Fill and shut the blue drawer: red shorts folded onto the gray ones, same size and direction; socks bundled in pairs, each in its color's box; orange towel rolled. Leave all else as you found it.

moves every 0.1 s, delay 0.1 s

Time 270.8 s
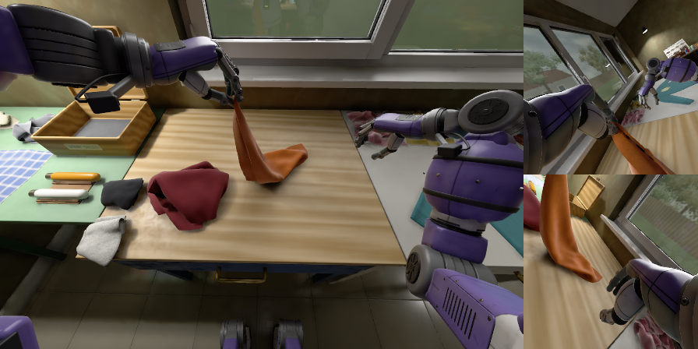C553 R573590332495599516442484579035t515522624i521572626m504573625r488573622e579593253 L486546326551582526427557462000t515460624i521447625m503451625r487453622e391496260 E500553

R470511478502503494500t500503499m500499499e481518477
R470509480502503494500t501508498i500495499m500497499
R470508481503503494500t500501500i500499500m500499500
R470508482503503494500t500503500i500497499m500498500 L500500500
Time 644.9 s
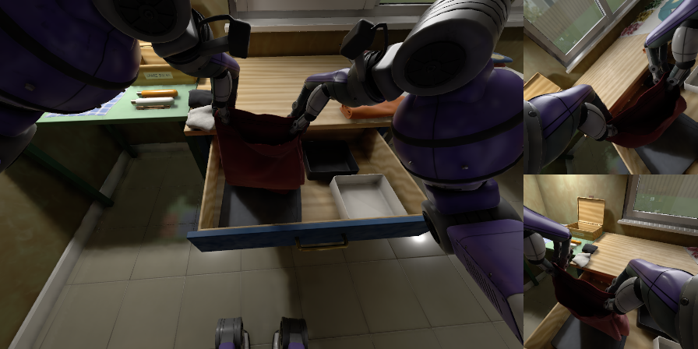C553 R515558319454589496492500600000t514538625i524550626m503551626r488546620e584572273 L482554322495600501476500403001t513462624i517447626m504445625r488453622e410535287 E500553

hold
hold
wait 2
R501495503 L501494504501500500500
R503490507502500500500e506490504 L503489508
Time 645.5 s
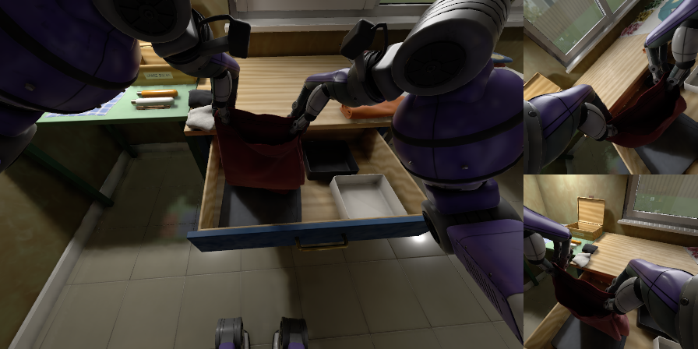C553 R515558319454589496492500600000t514538625i524550626m503551626r488546620e584572273 L482553322495600501476500403001t513462624i517447626m504445625r488453622e410535287 E500553

R505486511503501501500e511483505 L504484511502501500500
R506484513503502501500e507484506 L505482513503501499500
R505482515503502500500e501487508 L504481516504501499500
R505483516503502500500 L504481516504501499500
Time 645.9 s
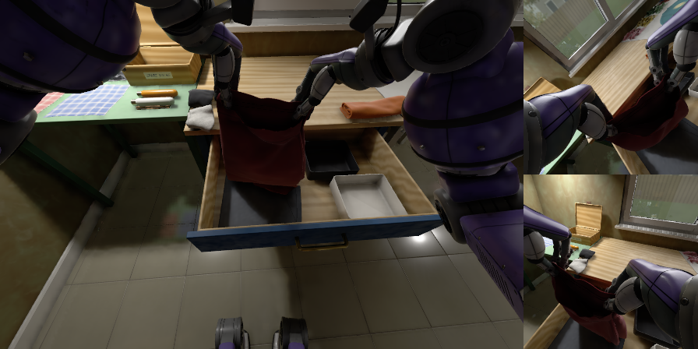C553 R517552324453588500494496600000t514538625i524550626m503551626r488546620e586566275 L484546328496600504475503403001t513461624i517447626m504445625r488453622e412532288 E500553

R505484516503502500500 L504483516504501499500
R505484516503502501500 L504483517504500499500
R505485517503502501500 L504483518504500499500
R505486517503502500500 L504484518503501499500
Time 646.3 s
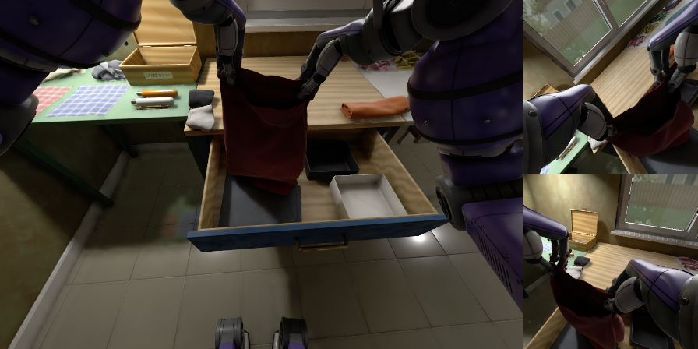C553 R519545332453588505497492600000t514538625i524550626m503551626r488546620e585562279 L486539335497600510475509404001t513461624i517447626m504445625r488453622e416528290 E500553

R505486517503502500500 L504484518503501500500
R505485519503502500500 L504484519504500500500
R505486519503502500500 L504484519504500499500
R505486520503502500500 L504484520504500499500
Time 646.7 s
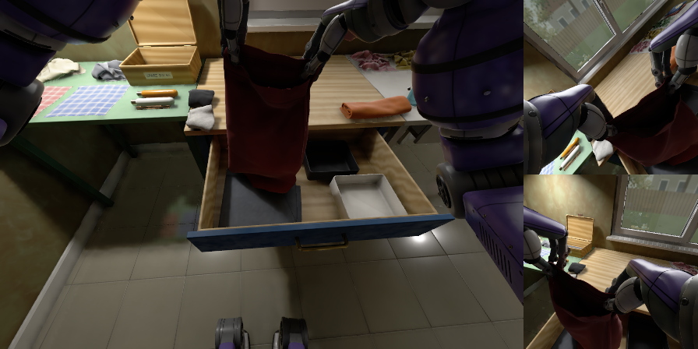C553 R521539339453588510499488599000t514538625i524550626m503551626r488546620e584558282 L488532343498599514474513404001t513461624i517447626m504445625r488453622e419525292 E500553

R505486520503502500500 L504485521504500499500
R505487521503502500500 L504486522504501499500
R504490522504502500500 L503488522503501499500
R503493522 L502492522503500499500e507494502
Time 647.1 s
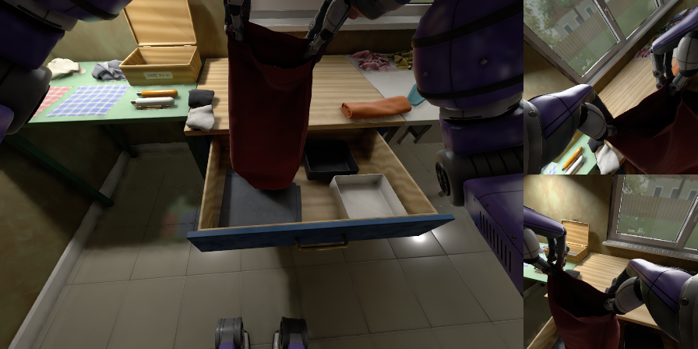C553 R523533348453587515502484599000t514538625i524550626m503551626r488546620e582553285 L490526352500598518473517405001t513461624i517447626m504445625r488453622e424522293 E500553

R503497522503501500500 L502496522504500499500e505495501
R503499523503501501500 L501499523
R502501524503501501500 L501501524503500500500
R502505524502502500500 L500504524503500500500
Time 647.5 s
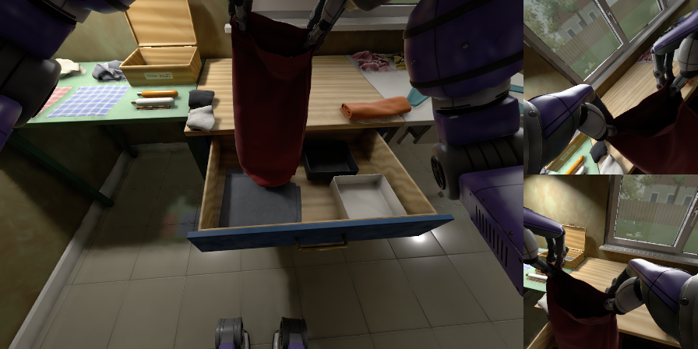C553 R524533358453586518503481598000t514538625i524550626m503551627r488546620e580551286 L491526362501598521473521406001t513461624i517447626m504445625r488453622e427520294 E500553

R501504519 L500503519
R501504514 L499503514502500499500
R501502508 L500502508
R501500502501500500500
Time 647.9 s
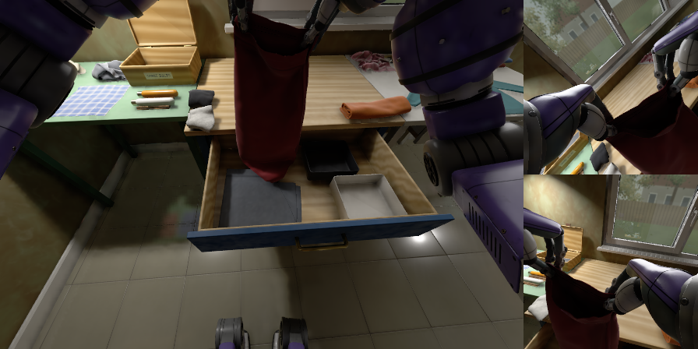C553 R524535366453586520504480598000t514538625i524550626m503551627r488546620e577551288 L491527370501597524474523406001t513461624i517447626m504445625r488453622e430521295 E500553

hold
hold
hold
hold
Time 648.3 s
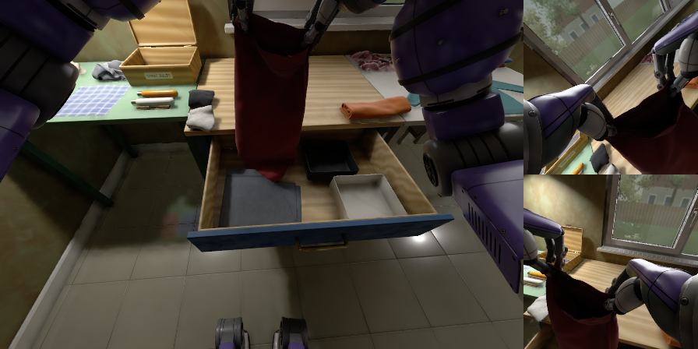C553 R524535366453586521504479598000t514538625i524550626m503551627r488546620e577551288 L491527370501597524474524407001t513461624i517447626m504445625r488453622e431522295 E500553

hold
hold
hold
hold
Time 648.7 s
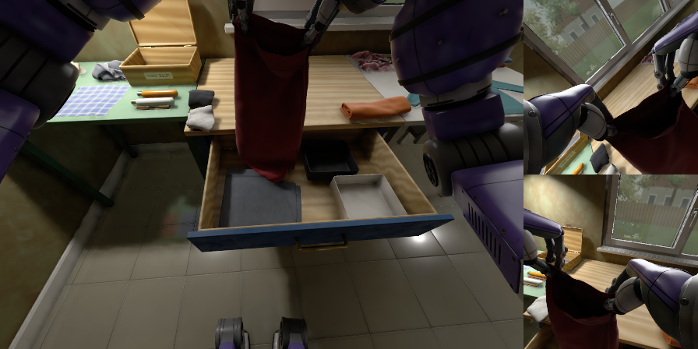C553 R524535366453586521504479598000t514538625i524550626m503551627r488546620e577551288 L491527370501597524474524407001t513461624i517447626m504445625r488453622e431522295 E500553

hold
hold
hold
R500491502501501500500 L499491501501500500500
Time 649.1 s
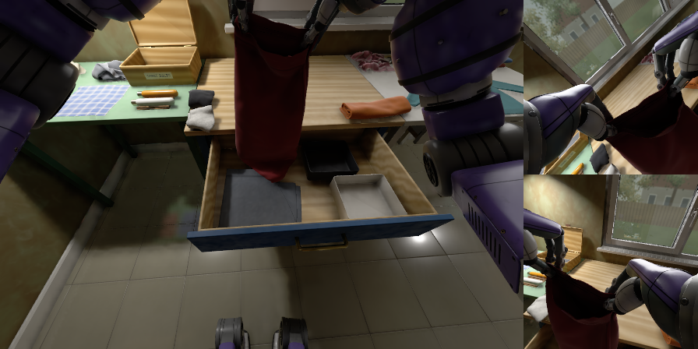C553 R524535366453586521504479598000t514538625i524550626m503551627r488546620e577551288 L491527370501597524474524407001t513461624i517447626m504445625r488453622e431522295 E500553

R500483503502501500500 L499482503502500500500
R500479503503501500500 L500478503502500500500
R501480503 L500479503502500499500
R501480503502501500500 L500480503503500499500
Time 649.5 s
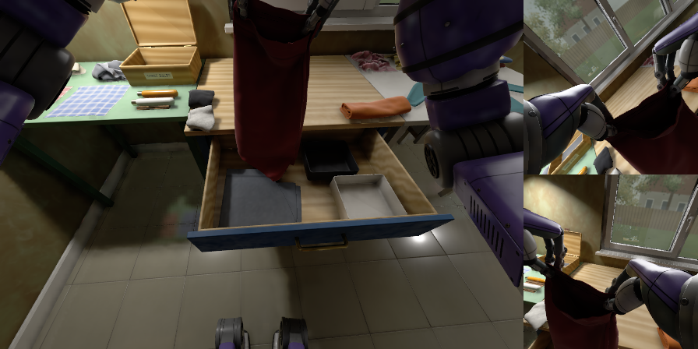C553 R524528368453585524506476597000t514538625i524550626m503551627r488546620e576548289 L491521371502596526474526407001t513461624i517447626m504445625r488453622e432519295 E500553

R500481503502501500500 L499481503
R500488501 L499488502
L500495501501500500500
hold
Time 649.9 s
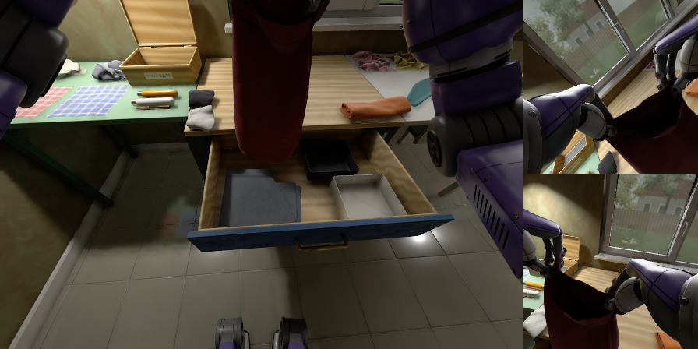C553 R524522369453585526507475596000t514538625i524550626m503551627r488546620e574543291 L491514372503596528474528408001t513461624i517447626m504445625r488453622e434515295 E500553

hold
hold
hold
hold
